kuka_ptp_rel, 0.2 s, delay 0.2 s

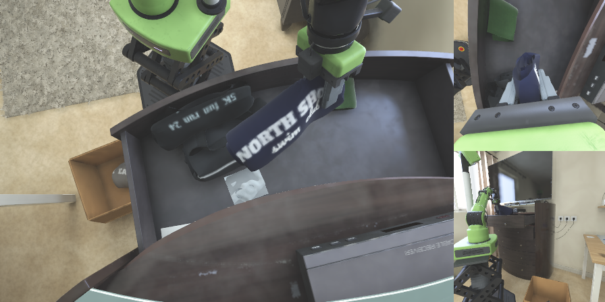R joints -87 44 -3 32 45 82 64, 148 548 1157, 15 32 -94, 38 86 35, 36. Torso joints 193. Camera 400 503 1637, -14 -8 -99, -54 84 1

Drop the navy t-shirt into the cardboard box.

PTP_REL {A1 0.81, A2 -1.92, A3 2.05, A4 -1.08, A5 1.66, A6 -1.90, A7 -0.81}
GRIP(25.9)
